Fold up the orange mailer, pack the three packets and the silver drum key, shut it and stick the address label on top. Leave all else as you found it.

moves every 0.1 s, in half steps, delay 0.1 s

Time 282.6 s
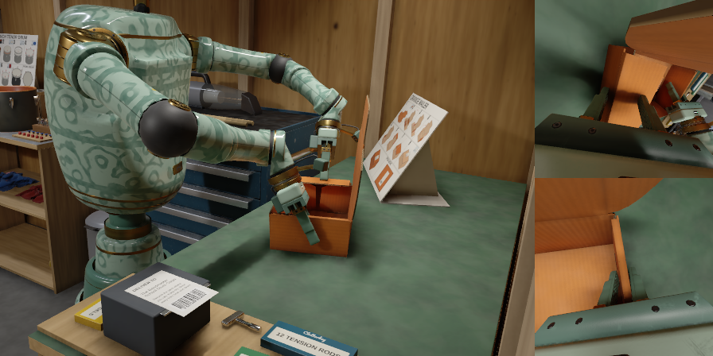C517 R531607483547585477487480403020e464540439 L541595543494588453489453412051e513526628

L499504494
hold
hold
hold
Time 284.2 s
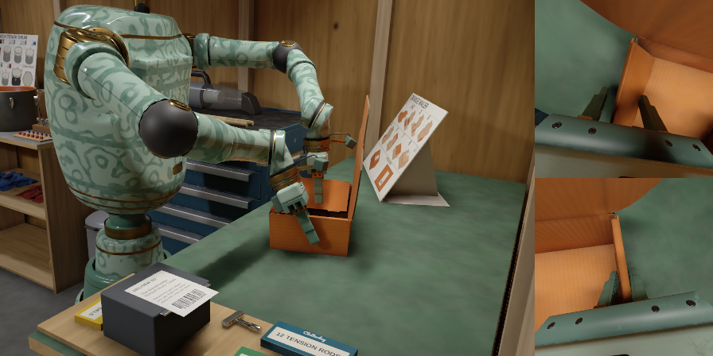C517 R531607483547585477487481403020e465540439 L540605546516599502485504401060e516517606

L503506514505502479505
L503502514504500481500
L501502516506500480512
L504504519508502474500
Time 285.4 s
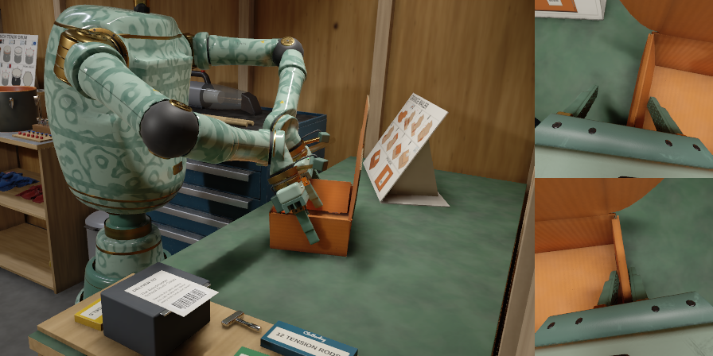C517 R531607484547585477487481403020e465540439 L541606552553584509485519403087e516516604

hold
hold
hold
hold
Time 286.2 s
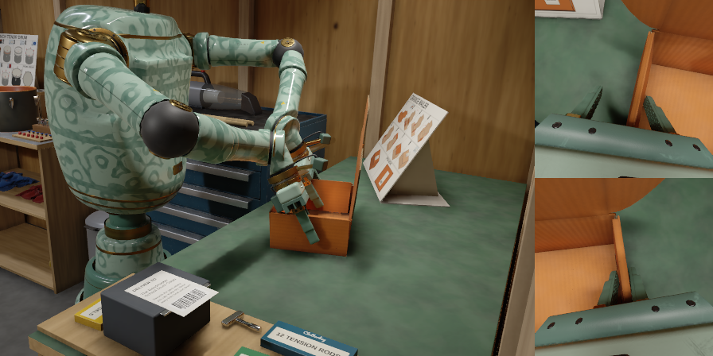C517 R531607484547585477487481403020e465540439 L542607552552585509484520403072e516517604

hold
hold
hold
L501510506
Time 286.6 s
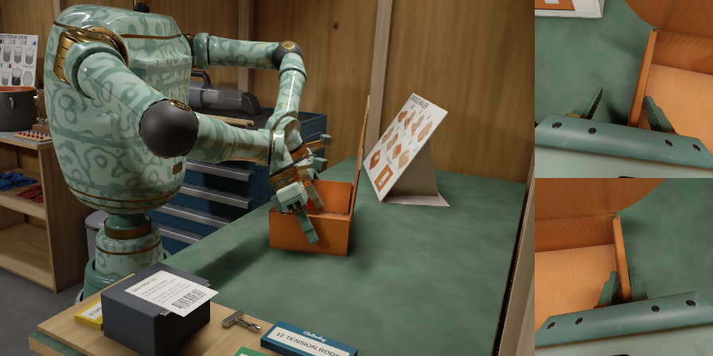C517 R531607484547585477487481403020e465540439 L542607552552585509484520403072e516519605

hold
L501510506503500499474
hold
hold
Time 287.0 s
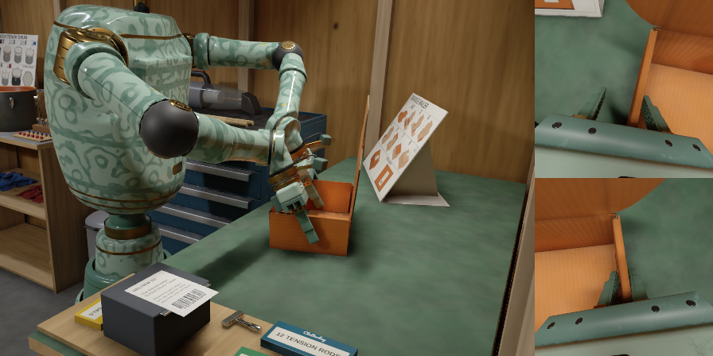C517 R531607484547585477487481403020e465540439 L542608552551585508484519403048e516519605

hold
L504508508
L503512507
L503514507
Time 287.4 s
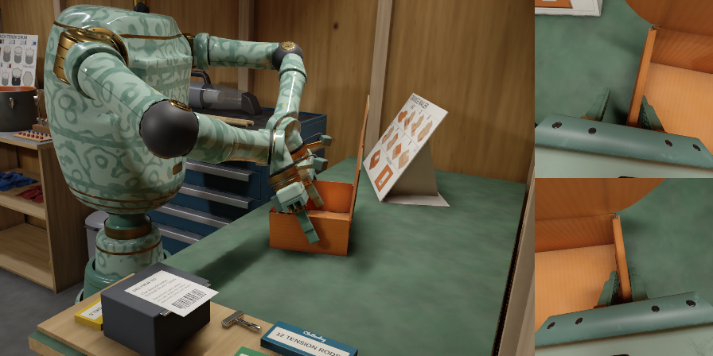C517 R531607484547585477487481403020e465540439 L542608552551585508484519403047e516519605

L503516507
L503516507
L503516507
hold
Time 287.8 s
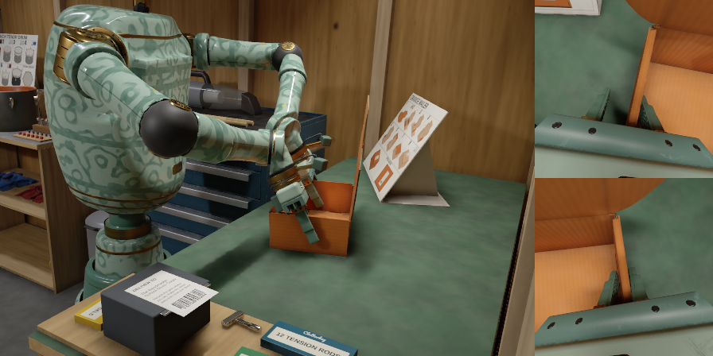C517 R531607484547585477487481403020e465540439 L542608551551585508484519403047e516519605

hold
hold
hold
hold
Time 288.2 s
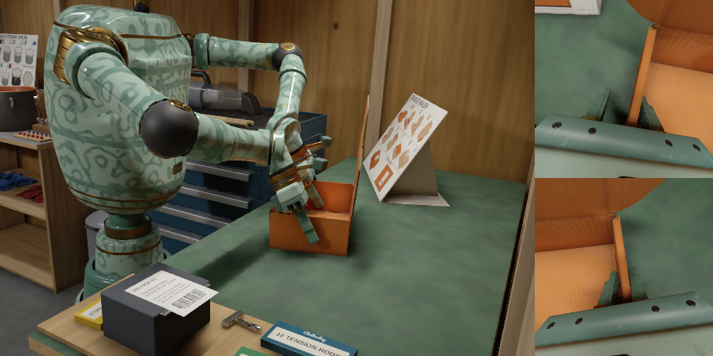C517 R531607484547585477487481403020e465540439 L542608551551585508484519403047e516520605

hold
hold
hold
hold
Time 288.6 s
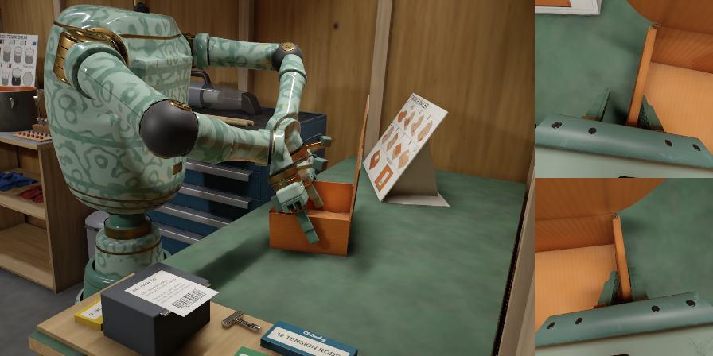C517 R531607484547585477487481403020e465540439 L542609551551585508484519403047e516520605

hold
L502514504
L503514502502498497493
hold
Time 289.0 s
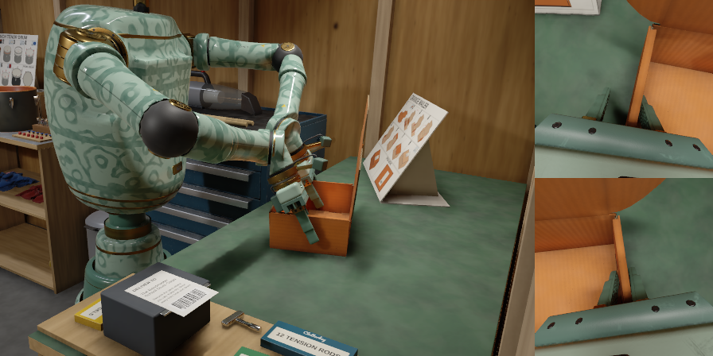C517 R531607484547585477487481403020e465540439 L541609551551586508483519403042e516520605

L503512507505498496500
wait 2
L503514507
L503516507
hold
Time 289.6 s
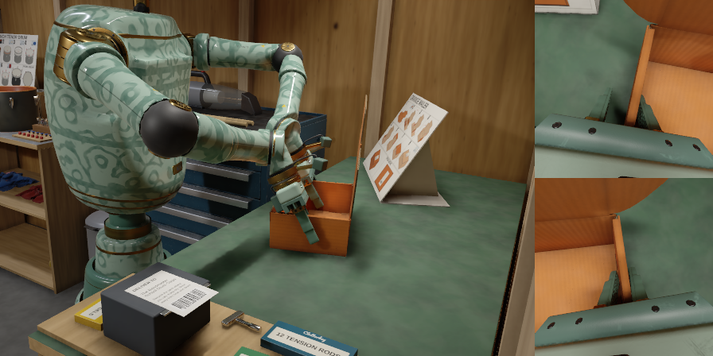C517 R531607484547585477487481403020e465540439 L541609551551586507483518403041e516520605

hold
L502520504505498496505
L502522504
L502522501
hold
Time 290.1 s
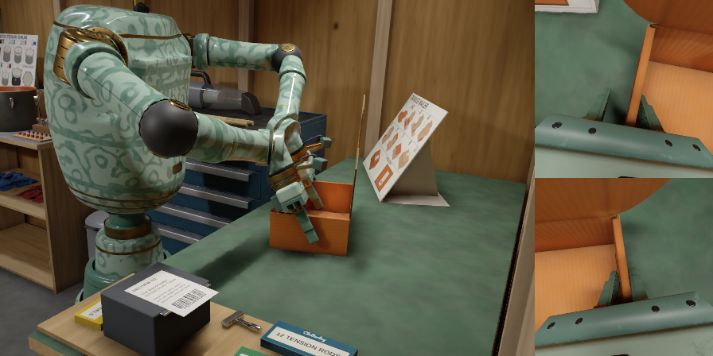C517 R531607484547585477487480403019e465540439 L541609551551586508483519403046e516520604

hold
hold
hold
hold
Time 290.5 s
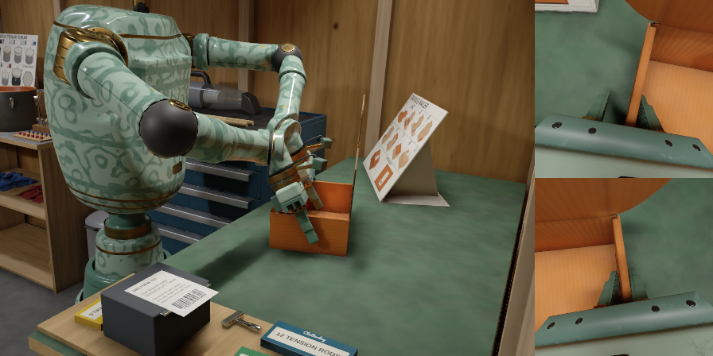C517 R531607484547585477487480403020e465540439 L541609551550586508483519403046e516520604

hold
hold
R503500492497500501522 L503518502503498492525
hold
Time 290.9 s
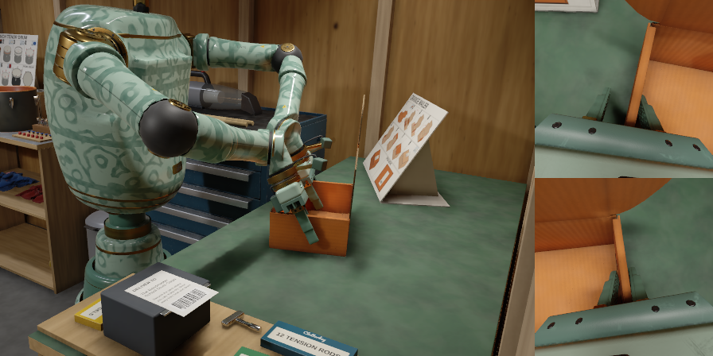C517 R531607484547585477487480403020e464540439 L541609551550586508483519403047e516520604

hold
hold
R501476503 L502510501503498495500
R496434502 L502492501
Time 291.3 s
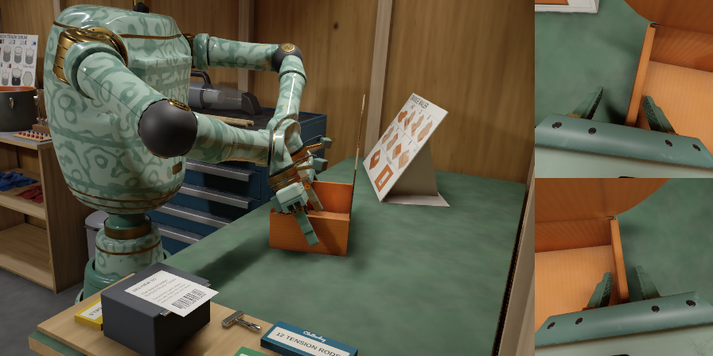C517 R531607483547585476487479403042e465540439 L541609551551586508483519403071e516520604

R484406501508504513500 L500474500
R470404501520508531500 L499460502
R463424487521494536503 L494456501
R465452459512468532500 L496454502499500502500
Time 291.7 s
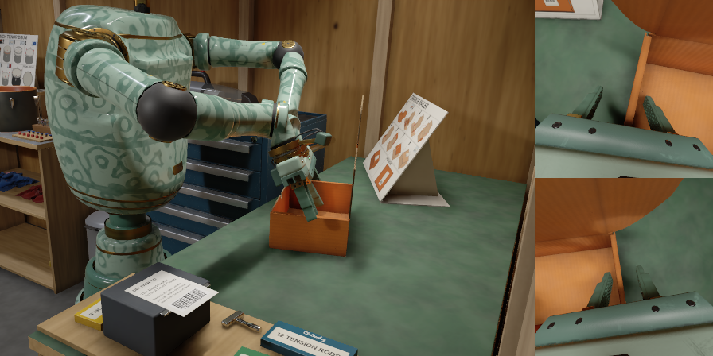C517 R527589483535592482487486402042e463528434 L541604551552585509484520403071e516515605

R471478436502448521504 L493458500497500508500
R478490426496438512500 L493458500496498512500
R481496426493436507500 L489458502496498517500
R484498425491436506500 L486460503495498521500
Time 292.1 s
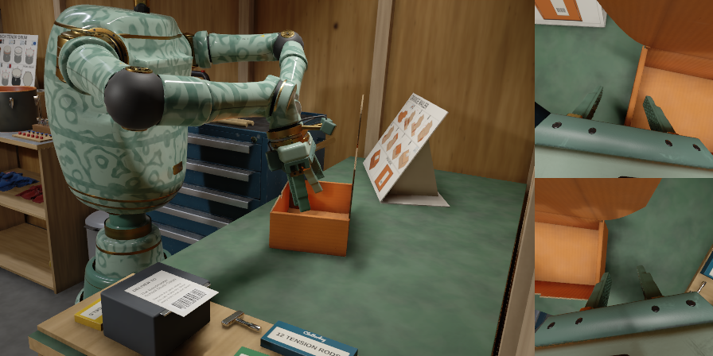C517 R522584469527596494527486405046e450527425 L540595551547588508484517403071e515509610

R482498427491436506503 L487462508494498523497
R484496425491436506500 L486464513493498524500
R482498427491436506500 L484470520494500523500
R482498427491436506500 L483478532497500518500
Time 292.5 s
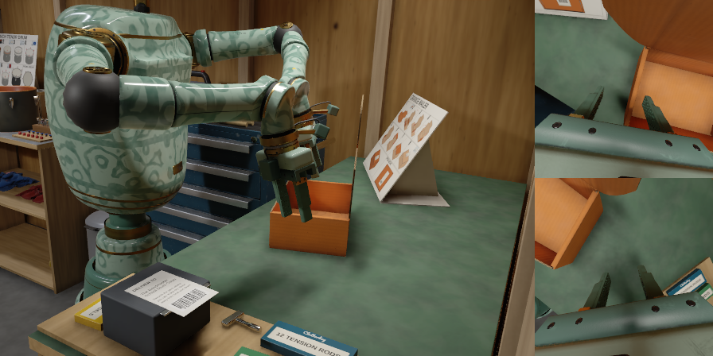C517 R518584454524597500567483428049e439527420 L537587553531595504483510402068e515505618

R482496424492436504504 L484486537498500513495
R482496424492434504500 L484492540499500512500
R482498427491436506500 L481494541499500512497
R482498427491436506500 L483494542500500510500
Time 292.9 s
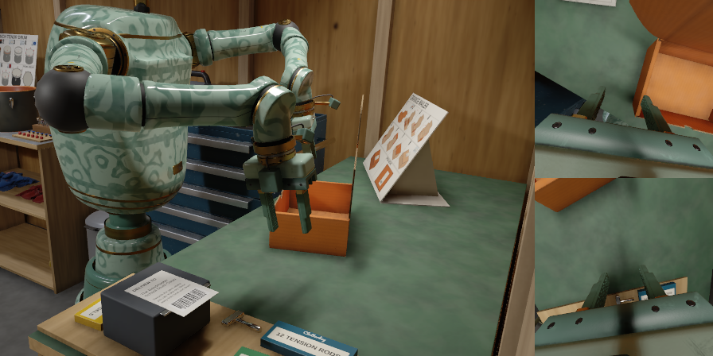C517 R515583438520598505593483468053e433526417 L533584561522598503482507402060e513504627

R482498427491436506503 L485496543499500509496
R484496425492436504500 L484496540499500509500
R484496425491434506500 L483494542500500510497
R484496425491434506500 L483494542500500510500
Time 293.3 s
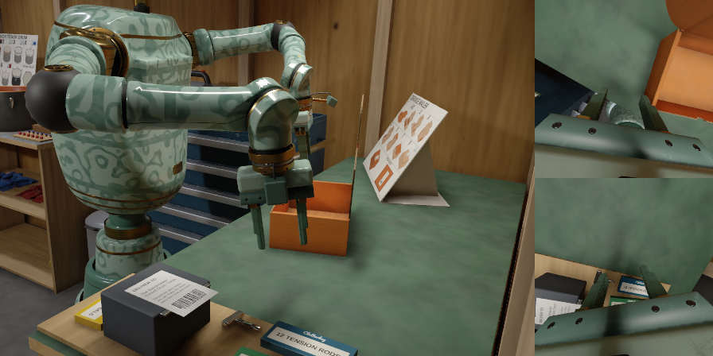C517 R511583422513599507598486514056e432526417 L530583570515599501481504402053e510503636

R482498427491436506504 L483496542500500510497
R481498426492436504500e509498501 L484496540499500509500
R482498427492436504500e510496502 L484494540499502509497
R482496427489436505500 L486494541500502510500e481498538
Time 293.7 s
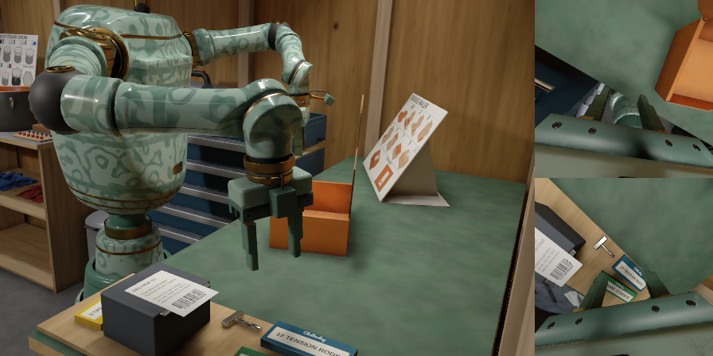C517 R508583406506600506581492558060e433526418 L526582578509600501481502402047e507504645

R482496427489436505503 L483494542500500510497
R484496425489434505500 L483494542499500512500
R487498442492450504500 L487496532
R494498474496474502500 L493498517
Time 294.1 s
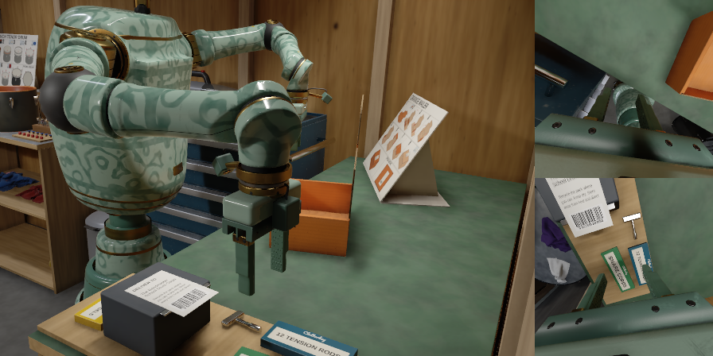C517 R505582391501600501546498589063e438527419 L523581587501600500480500402044e502504653

hold
R500500500
hold
B501498501
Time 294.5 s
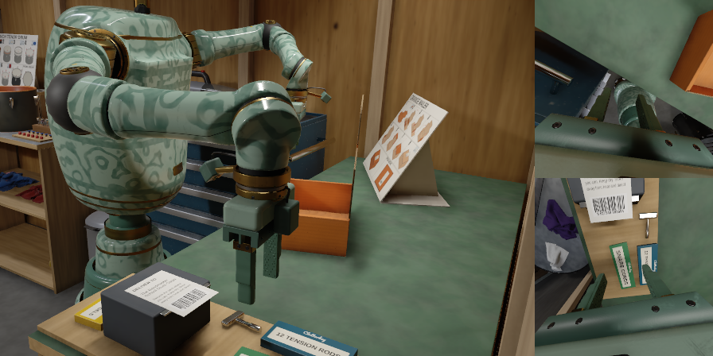C517 R504582389500600500540500591063e438527419 L522581588501600500480500402044e502504653

R500498500 B506492505
B512486510
B514483512
B511486510
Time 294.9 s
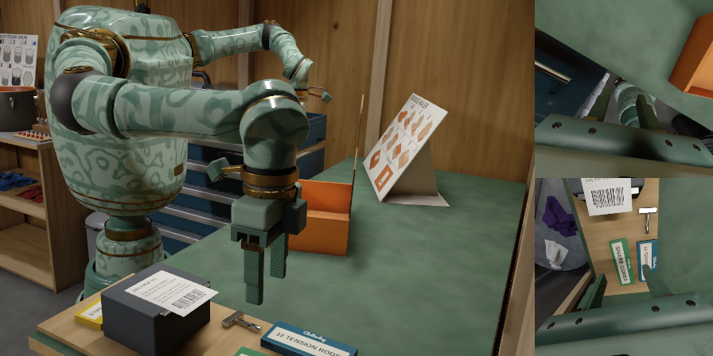C517 R511582385500600500538500592063e444527414 L525581585501600500482500402044e502504650

hold
hold
hold
hold
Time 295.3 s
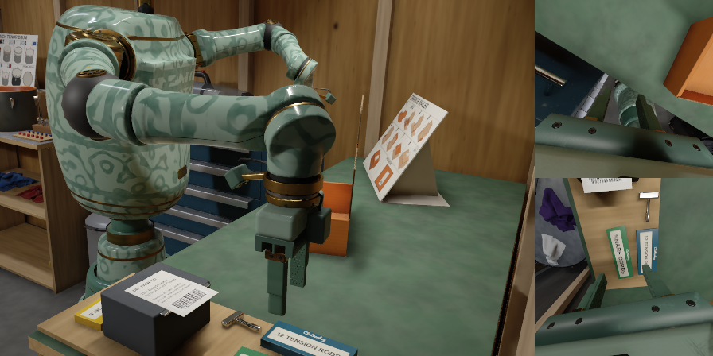C517 R513581385500600500538500593063e446527413 L525581584501600500483500401044e502504649

hold
hold
hold
hold
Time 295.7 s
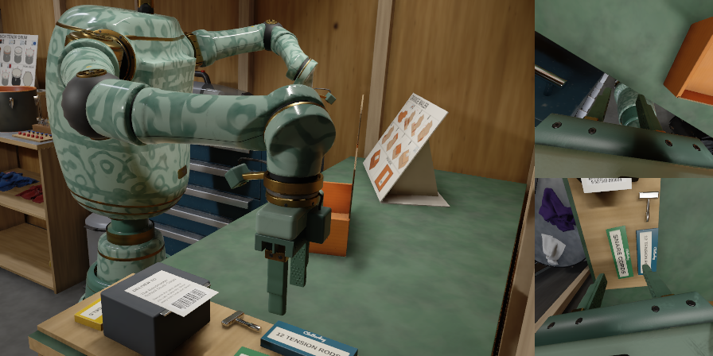C517 R513582384500600500538500593063e446527412 L525581584501600500483500401044e503504648

hold
hold
hold
R497534493500504500500
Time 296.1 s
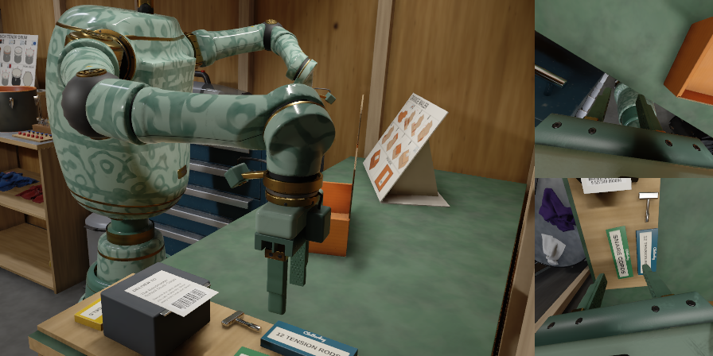C517 R513582384500600500538500593063e446527412 L525581584501600500483500401044e503504648

R497568486500506500500
R499588487499504502500
R497582493
R498550499498502499500
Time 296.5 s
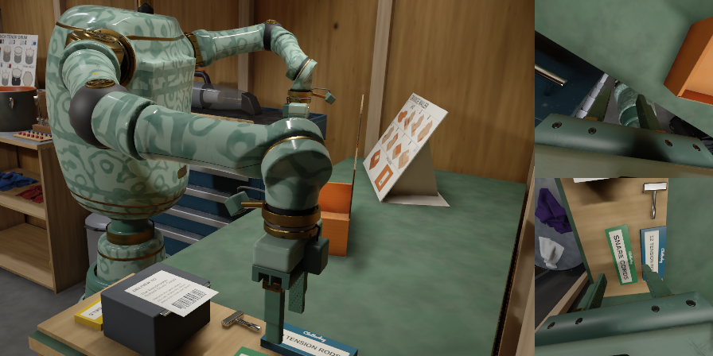C517 R513598382499600500540500592063e449533415 L525581584501600500483500401044e503504649

R498516499
hold
hold
hold
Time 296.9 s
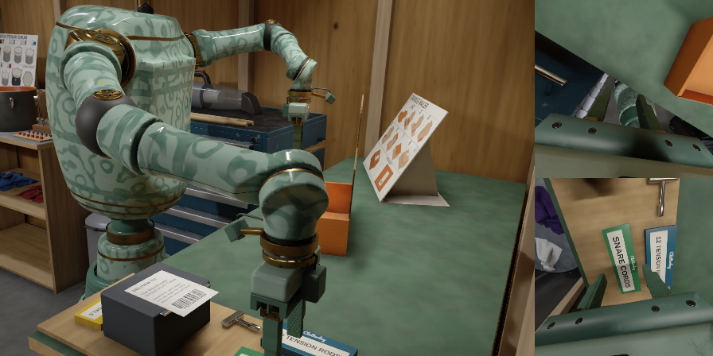C517 R513600382500600500541500591063e449534415 L525581584501600500483500401044e503504649

hold
R499498502
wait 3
R500528500
R501556498
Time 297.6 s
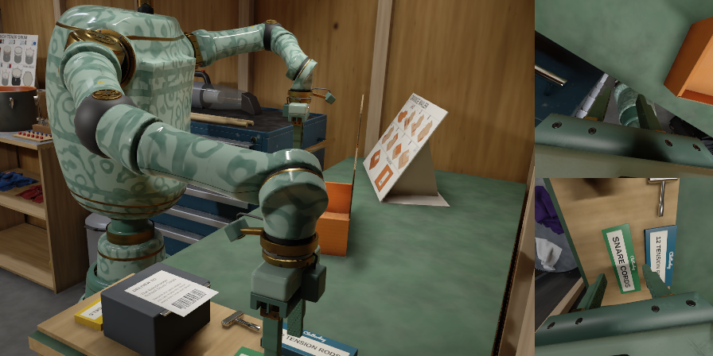C517 R513604382500600500541500591063e449535415 L525581584501600500483500401044e503504648

R501556498
R501536498
R498516499
hold
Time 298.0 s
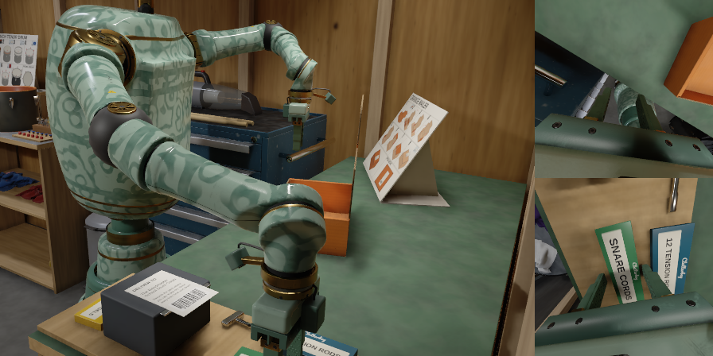C517 R513611382500600500541500591063e452539418 L525581584501600500483500401044e503504648

hold
R499498502500500500460
R499498502500500500460
R498500499500500500460
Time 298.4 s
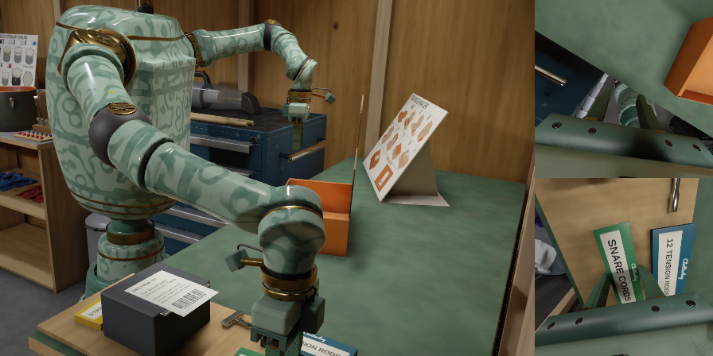C517 R513611382500600500541500591048e452539418 L525581584501600500483500401044e503504649

R498500499500500500490
R500498500500500500490
R500498500500500500490
hold
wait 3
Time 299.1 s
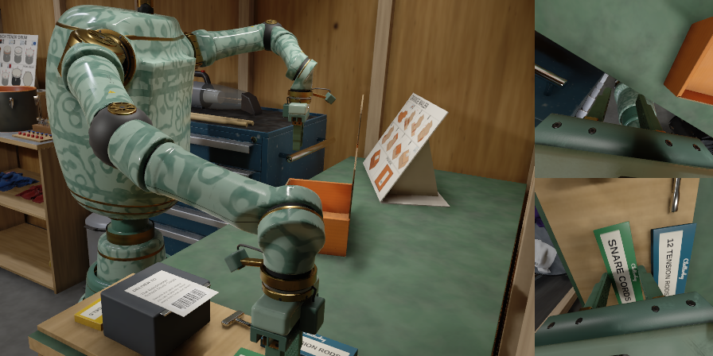C517 R513611382500600500541500591048e452539418 L525581584501600500483500401044e503504648

R499454502
R499408502
R498384503
R499394509502502501500e484452484
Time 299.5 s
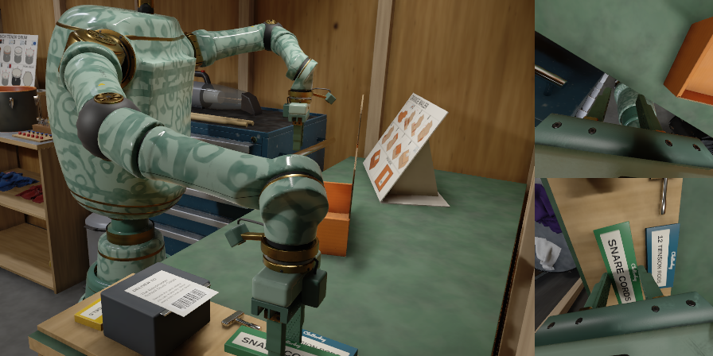C517 R513596382501600500541500591048e448533414 L525581584501600500483500401044e503504648

R501420540502512501500
R505446574502522501500
R504474600502530501500
R506490611502532501500
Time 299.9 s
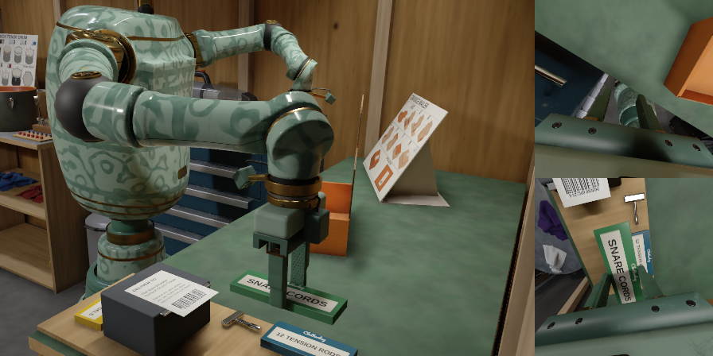C517 R514583398501600499556500583048e442527411 L525581584501600500483500401044e503504648

R506498614502534501500
R506500614502534501500
R506500614502534501500
R506500614502534501500
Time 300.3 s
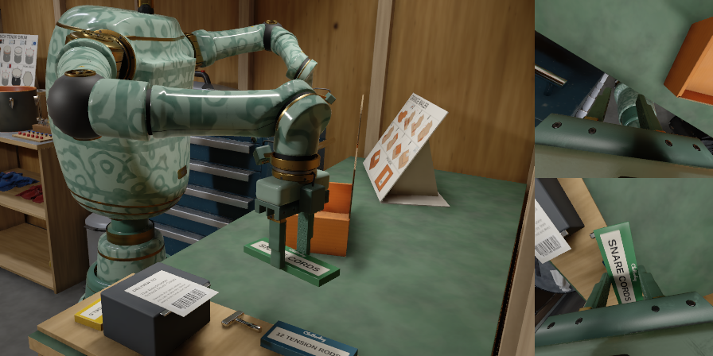C517 R515583419500600499572500569048e443527411 L525581584501600500483500401044e503504648

R506500614502534501500
R506500614502532501500
R506500614502532501500e542494517
R507500612502534501500
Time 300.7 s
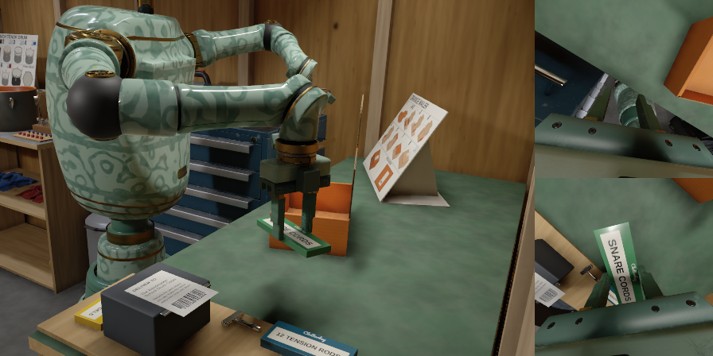C517 R517584442500600500587500550048e449527414 L525581584501600500483500401044e503504648

R509498613501534498500
R509500613501534498500
R513502611500534500500
R521504610502534501500
